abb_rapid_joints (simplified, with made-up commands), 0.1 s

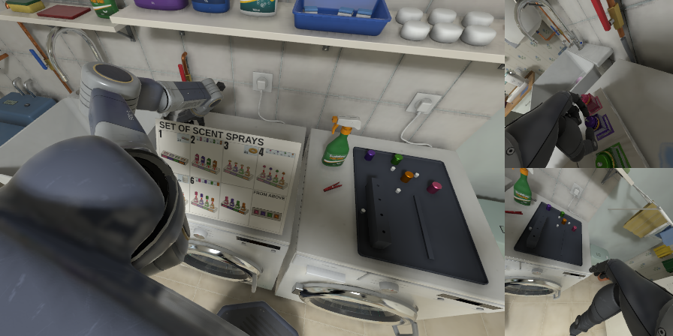R joints 96 49 -58 131 62 -101 11, 344 -341 255, 0 0 -100, 100 0 0, 96, tips 15 -12 123, 21 106 124, 4 106 125, -13 107 122, -28 104 102. L joints 63 87 -122 54 67 -68 107, 457 635 82, 0 0 -100, 21 -98 0, 11, tips 16 -30 106, 19 -66 108, 7 -45 70, -10 -41 62, -22 -41 56. Torso joints 671. Base. Head 39 52. Camera 91 48 676, 48 39 -79, 63 -78 0
T_ROB_R: MoveAbsJ [95.6,49.3,-57.9,131.4,61.6,-101.0,10.6], v10, fine, tool0;
T_ROB_R: g_MoveTo 96.0;
T_ROB_R: Set_thumb [15.0,-12.1,123.1];
T_ROB_R: Set_index [21.1,105.7,124.2];
T_ROB_R: Set_middle [4.0,106.3,125.3];
T_ROB_R: Set_ring [-12.5,106.7,121.6];
T_ROB_R: Set_little [-28.1,104.4,102.2];
T_ROB_L: MoveAbsJ [62.5,86.7,-122.3,53.9,67.2,-68.0,107.4], v10, fine, tool0;
T_ROB_L: g_MoveTo 10.7;
T_ROB_L: Set_thumb [15.6,-29.8,106.4];
T_ROB_L: Set_index [19.2,-65.7,107.9];
T_ROB_L: Set_middle [6.6,-45.4,70.0];
T_ROB_L: Set_ring [-9.7,-41.0,62.5];
T_ROB_L: Set_little [-21.5,-40.6,56.0];
Set_torso [671.5];
Set_base [0.0,0.0,0.0];
Set_head [39.0,51.9];

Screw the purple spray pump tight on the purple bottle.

T_ROB_R: Set_thumb [14.9,-12.0,123.1];
T_ROB_L: g_MoveTo 4.3;
T_ROB_L: Set_thumb [18.6,-34.8,104.5];
T_ROB_L: Set_index [18.2,-58.7,105.9];
T_ROB_L: Set_middle [6.6,-45.4,70.1];
T_ROB_L: Set_ring [-9.7,-41.0,62.7];
T_ROB_L: Set_little [-21.2,-40.6,56.0];
Set_base [0.0,0.1,0.0];
